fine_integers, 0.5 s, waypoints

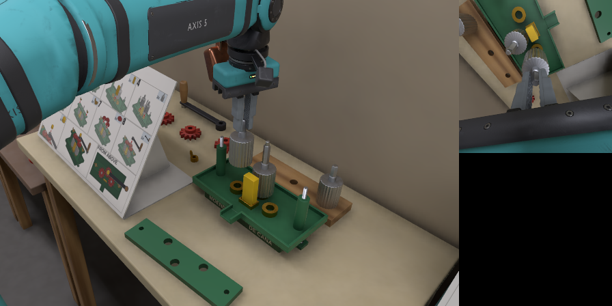R 515 180 204, 1 0 -100, -99 13 0, 12. Base. Camera 88 -318 591, 51 64 -57, 80 -60 4
51499,18040,20350,-20652,23584,-3,1175,0,0,0

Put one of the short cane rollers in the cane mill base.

51131,17898,16445,-20536,23709,8,15,2,1,1
